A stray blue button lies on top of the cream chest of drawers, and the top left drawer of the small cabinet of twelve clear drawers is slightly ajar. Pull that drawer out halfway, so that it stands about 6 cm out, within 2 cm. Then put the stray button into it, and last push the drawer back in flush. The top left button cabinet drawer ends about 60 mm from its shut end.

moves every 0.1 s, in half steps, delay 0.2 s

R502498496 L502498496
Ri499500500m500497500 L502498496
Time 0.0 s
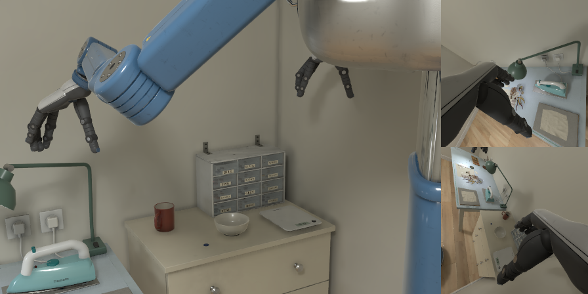C514 R584565669500600500404500529136t521485675i530648677m506649678r482650673l460647646e666542575 L393587588500600500595500470136t521515675i530352677m506351678r482350673l460353646e463531473

Ri497500500m500473498r500485502l500497502
Ri494500500m501438479r501441491l502469509
Ri493500499m502424446r502417458l509424494
Rm503446440r503431425l510414454
Rm502478458r502469435l506447436
Rl501487452
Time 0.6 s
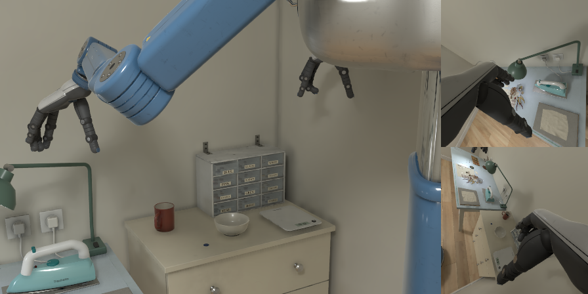C514 R584565669500600500404500529103t521484675i523645677m507573639r484572646l466587649e666542575 L393587588500600499595500470136t521515675i530352677m506351678r482350673l460353646e463531473

Rm500498491r501500492l499502479
Rm500500493r501500497l501501493
R502502496m500500495l501500497 L502502496
R502514496l501500498e498520506 L502516496e500516506
R502532496e498538506 L502532496e500534506
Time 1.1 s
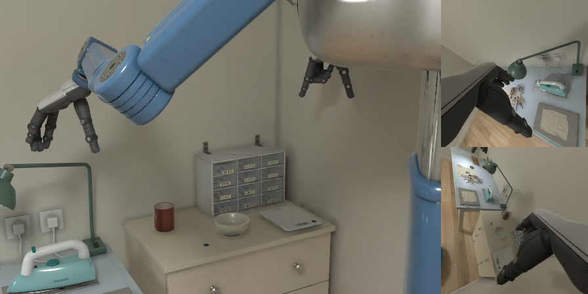C514 R584565669500600500404500529097t521484675i522643678m509562607r486557595l469555587e666542575 L393587587500600499595500470136t521515675i530352677m506351678r482350673l460353646e463531473

R502548498e498550506 L502548496e502548506
R500552498e498548502 L502552498e502546506
R502550498e498546502 L502550498e502544506
R502544496e498546504 L502542498e500542504
R502540496e498546506 L502538496e500542504
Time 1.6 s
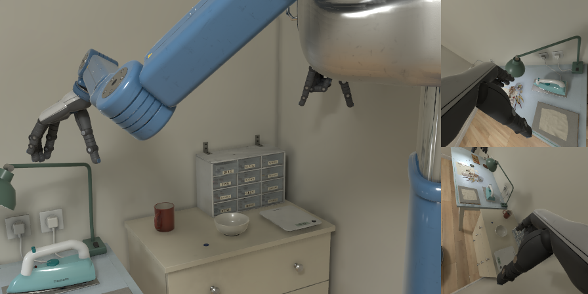C514 R584575669500600500404500529097t521484675i522643678m509562606r486557594l470555585e666552575 L393598587500600499595499470136t521515675i530352677m506351678r482350673l460353646e463541473

R502536494e500544508 L502536496e500542504
R502528496e502542512 L502528496e496540504
hold
hold
hold
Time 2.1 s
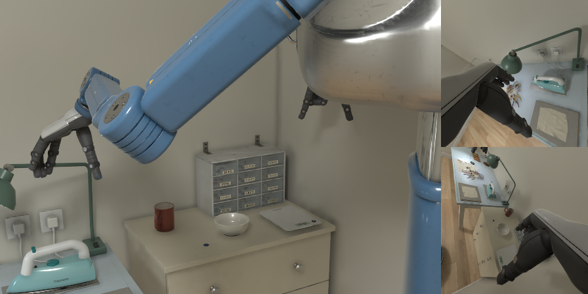C514 R584584669500600500404500529097t521484675i522643678m509562606r486557594l470555585e666561575 L393607587500600499595500470136t521515675i530352677m506351678r482350673l460353646e463550473

hold
L502500496
hold
R490504500
R474512503502498500500
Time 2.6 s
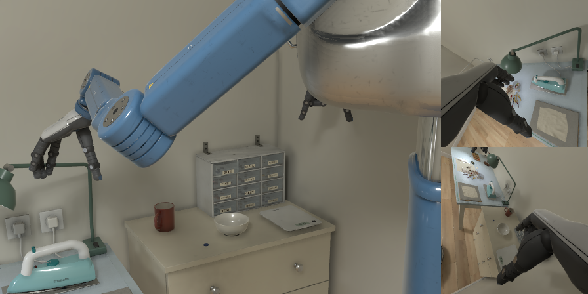C514 R584585669500600500404500529097t521484675i522643678m509562606r486557594l470555585e666562575 L393607587500600499595500470136t521515675i530352677m506351678r482350673l460353646e463551473

R450522509504494500500
R428532514504492500500
R411540522504490502500e453534553
R403544528506490502500e445538557
R403548534506490502500e440536559
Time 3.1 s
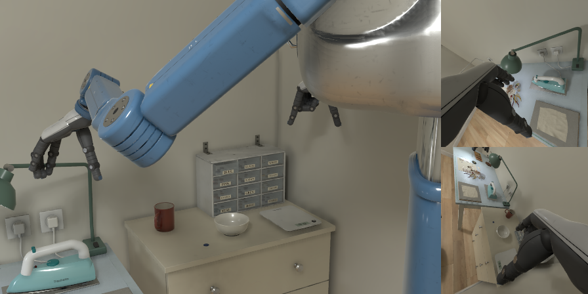C514 R570591672500600501403500524097t521484675i522643678m509562606r486557594l470555585e660566583 L393607587500600499595500470136t521515675i530352677m506351678r482350673l460353646e463551473

R405548538508490502500e440532563 L502498496
R407546544508488502500e438528562
R411548546508488502500
R413548552508488504500
R417550556508488504500
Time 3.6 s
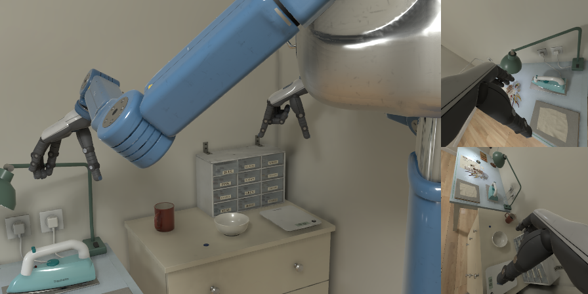C514 R549603682500600505401499516097t521484675i522643678m509562606r486557594l470555585e649572596 L393607588500600499596500470136t521515675i530352677m506351678r482350673l460353646e463551473

R418548562512482504500
R422548564514474504500e438504570
R428546568518470504500e438500572
R432546572518468504500e438494574
R436546576518468504500e436488576
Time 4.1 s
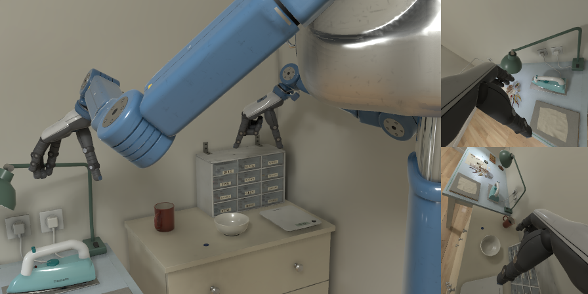C514 R526617700497599513400498496097t521484675i522643678m509562606r486557594l470555585e631574617 L393607588500600499595500470136t521515675i530352677m506351678r482350673l460353646e463551472

R440546581518468504500e432486578
R444546583518470504500e426482576
R448546587516470504500e420480576
R454542585516472504500e416476572
R462538579514474504500e416474564
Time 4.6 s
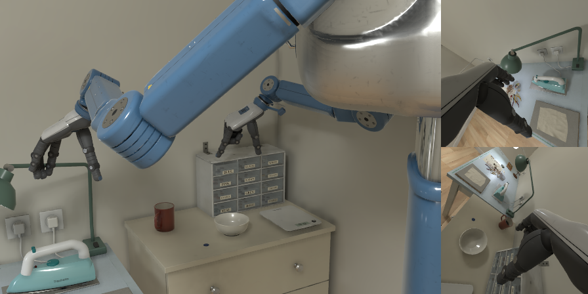C514 R510630721490597524405498469097t521484675i522643678m509562606r486557594l470555585e615570636 L393607588500600499596500470136t521515675i530352677m506351678r482350673l460353646e463551472

R470528563512480504500
R479518547510486502500
R489510526508492502500
hold
hold
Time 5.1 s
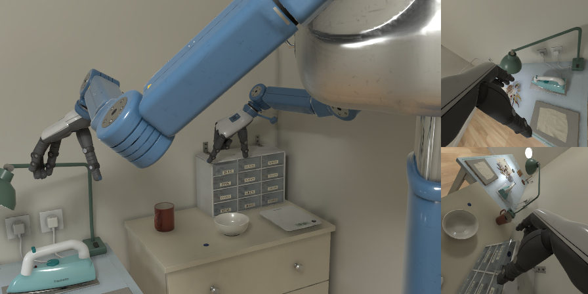C514 R502637737485594530411500454097t521484675i522643678m509562606r486557594l470555585e600565647 L393607588500600499595500470136t521515675i530352677m506351678r482350673l460353646e463551472

hold
hold
hold
hold
R502496496
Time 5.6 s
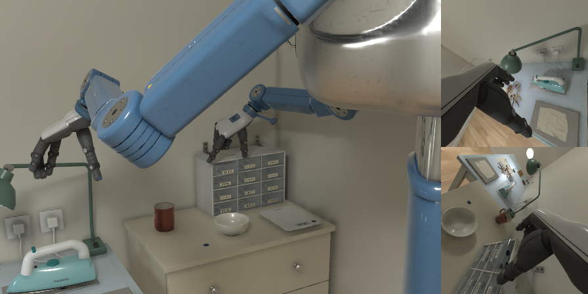C514 R503637737484594530411500454097t521484675i522643678m509562606r486557594l470555585e601565647 L393607587500600499595500470136t521515675i530352677m506351678r482350673l460353646e463551472

R502494494
hold
R502494496
hold
hold
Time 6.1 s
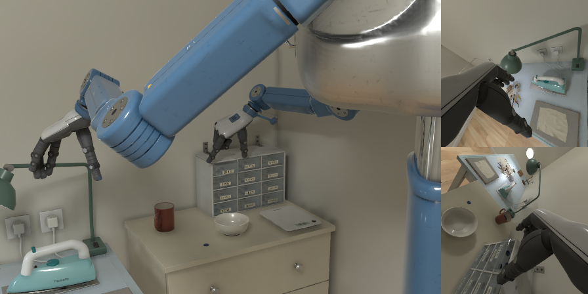C514 R502637737484594531411500454097t521484675i522643678m509562606r486557594l470555585e601565647 L393607588500600499595500470136t521515675i530352677m506351678r482350673l460353646e463551472

R502508504500498500500t500502501i499500500
R504520510t500505501i500496500
R502532514t500508501i500493500
R500536512t500510501i500491500
R498532510t500512501i500491500
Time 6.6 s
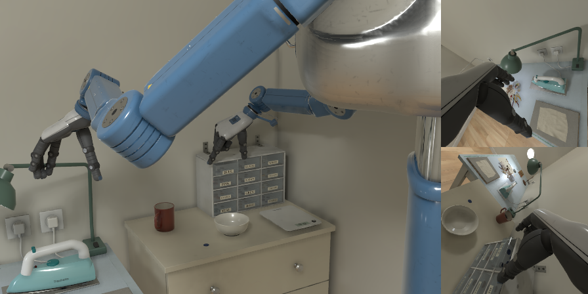C514 R503641739484594530412500453090t521488676i522638678m509562606r486557594l470555585e598564648 L393607588500600499595500470136t521515675i530352677m506351678r482350673l460353646e463551472

R498524506i500491500
R500510500t500499499i500496500
Rt500489498i500497500
Rt500501500i500496500m500500499l501500499
Rt500510501i500491500m500500496r500501496l501500496
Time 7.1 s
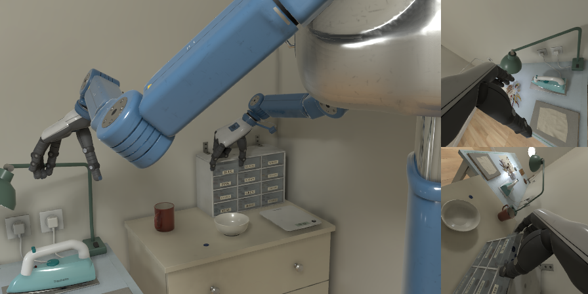C514 R502647741484594530412500453076t521497677i522628678m509562606r486557594l470555585e593564649 L393607588500600499595500470136t521515675i530352677m506351678r482350673l460353646e463551472

R506496488t500516501i500487500m500499495r500500496
R513496478t500510501m500500495r500500496l501501496
R517496470t500511501i501487500m500500495r500500496l501501496
R517496470m500500496r500500496
R517496474m500500496r499501496l500501497
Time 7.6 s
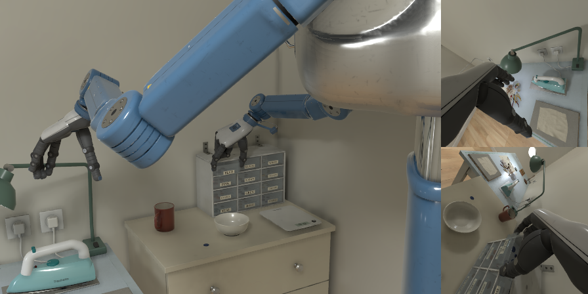C514 R504647738484594530412500453072t521500677i521624678m509562599r486557588l470556580e597566647 L393607588500600499595500470136t521515675i530352677m506351678r482350673l460353646e463551472

R515496476m501500496r499501496l500501497
Rm501500496r500501496l500501497
Rm500500496r500501496l500501497
R502496498
Rm500501497r499502498l500501498
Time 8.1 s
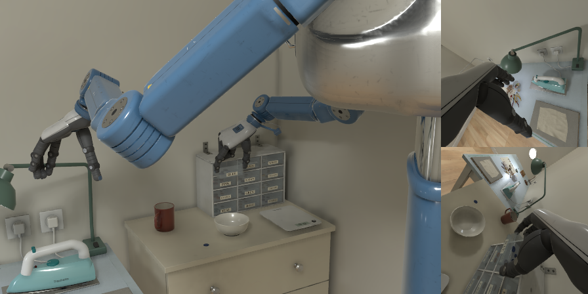C514 R506647734483594530412500453071t522500677i522625678m509562592r486558582l470558575e602568643 L393607587500600499595500470136t521515675i530352677m506351678r482350673l460353646e463551472

hold
Rt500506500i500493500m500501499r500501499
R504496496t500501500i500499500m500499501r500499501l500499501
R506496494t500499500i500501500m500499502
hold
R504496492t500498500
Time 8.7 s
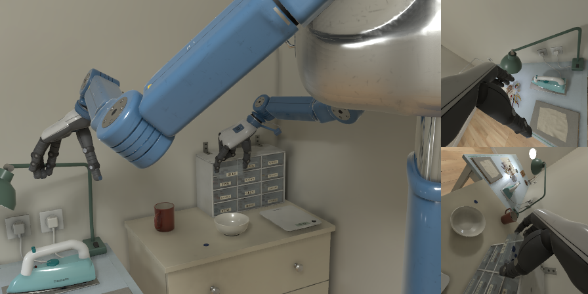C514 R506647734484594530412500453073t521500677i521627678m509562591r486558581l469558574e602568643 L393607588500600499595500470136t521515675i530352677m506351678r482350673l460353646e463551472

R504496492i500499500
R504488490t500495500i500503500
R506470486t500495500i500508500m500500506r500499505l501499505
R508458484i500510500m500500509r500499506
R510456484i500506500m500500509r500499504l501499503
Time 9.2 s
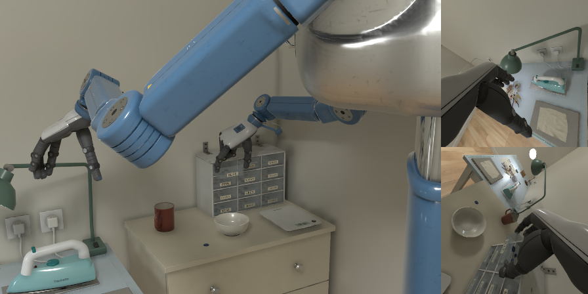C514 R507645732484594530412500453081t521494677i521631678m509562593r486558583l469557575e605568642 L393607588500600499595500470136t521515675i530352677m506351678r482350673l460353646e463551472

R508464488t500501499i500501500m500500507r500500503l500500502
R504480492m500500505r500500503l500500502
Rt500502499
Rr500500503l501500502
Rt500501500r500500503l501500502
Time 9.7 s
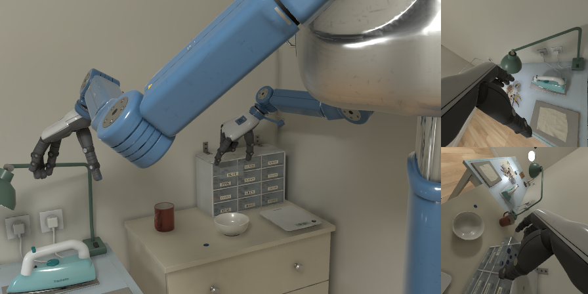C514 R508638730484594530412500453083t521495676i521637678m509561605r486557589l469557580e609568642 L393607587500600499595500470136t521515675i530352677m506351678r482350673l460353646e463551472

Rr500500503l501500502
Rr500500503l500500502
R504494494l500499502
R504494494r500500501
R504494496l501499501
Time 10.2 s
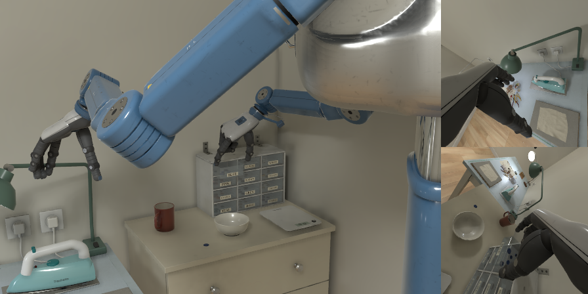C514 R508638730484594530412500453082t522496676i521636678m509561605r486557594l469556584e609568642 L393607587500600499595500470136t521515675i530352677m506351678r482350673l460353646e463551472

hold
hold
hold
R493494480498502500500t500505500i500496500
R483494460496506498500t500508500i500493500
R472500435494510498500t500511500i500490500
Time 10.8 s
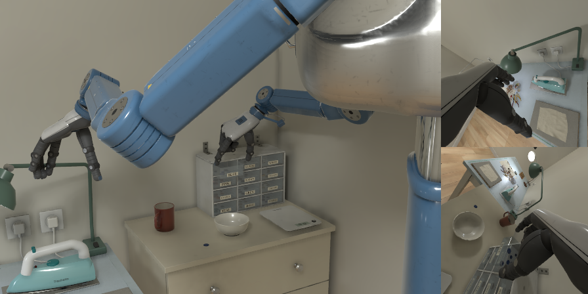C514 R508638730484594530412500453081t521496676i521636678m509561605r486557594l470555585e609567642 L393607588500600499595500470136t521515675i530352677m506351678r482350673l460353646e463551472

R466510421492512498500t500510500i500490500
R462530417488518498500t500511500i500490500
R462550419486522498500t500511500i500490500e469538451
R464568423484524498500t500510499i500489498e461540447
R464574425486520498500t500510494i500489491e459536447
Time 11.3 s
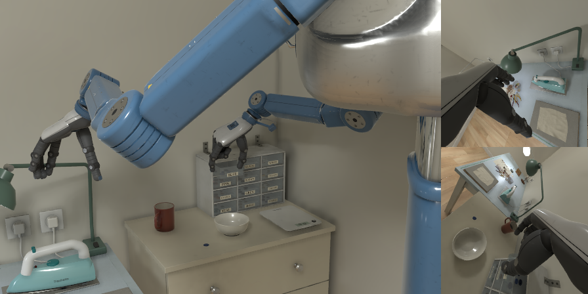C514 R500644711490597523406499465055t522514676i521619678m509561605r486557594l470555585e609574631 L393607587500600499595500470136t521515675i530352677m506351678r482350673l460353646e463551472

R466576427488520498500t500510486i500490485
R466576425488520498500t501508485i502491482
R468576425486522498500t500503492i502491488
R468576427486522498500t501504492i502491494
R470580431488520498500t501506494i501491499
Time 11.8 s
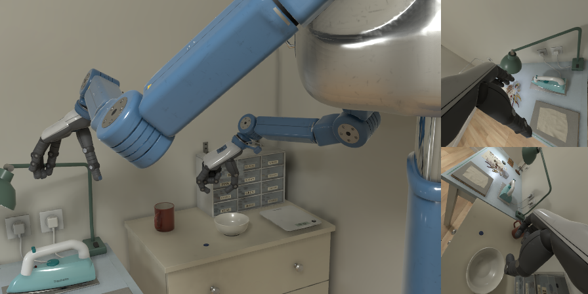C514 R491664692496599512401498484031t522529661i523601658m509561605r486557594l470555585e600583618 L393607588500600499595500470136t521515675i530352677m506351678r482350673l460353646e463551472

R472586435488518498500t502509494i501495500e445520455
R475582443490516498500t501510498i500497500
R479574453492514498500t499499500i500498499r500500499l500500499
R485556466496510500500t499494500i500499500r499500500l500501500
R493538478498508500500t500497500m499500501r499500500l500500501
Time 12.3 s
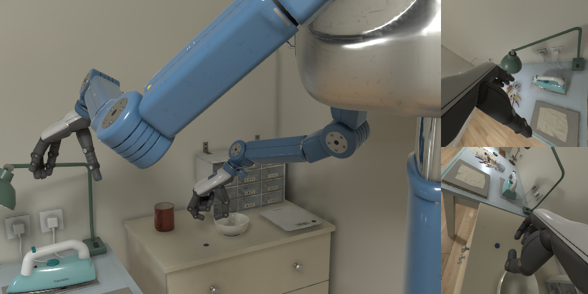C514 R484685677500600501400500499017t524539655i524592656m509561605r486557594l470555584e589587608 L393607587500600499595500470136t521515675i530352677m506351678r482350673l460353646e463551472

R498518488t501504499l500500501
Rt501508500
Rt500504499i500497499m500500499r501500499l501500499
Rt500501500i500499500m500501500r501500500l501500500
hold
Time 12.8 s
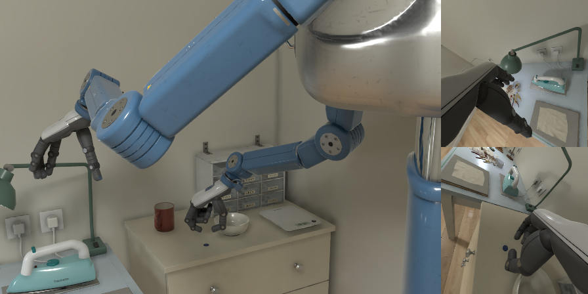C514 R483690675500600500400500503016t524540655i524592657m508561605r485557594l470555585e586588606 L393607588500600499595500470136t521515675i530352677m506351678r482350673l460353646e463551472

Rt501503499i501497499m500500499r500501498l500500498
Rt501502500i500501500m500500501r499500500l499500500
R500498498m500500501l500500501
Rr500500501
Rl501500500
hold
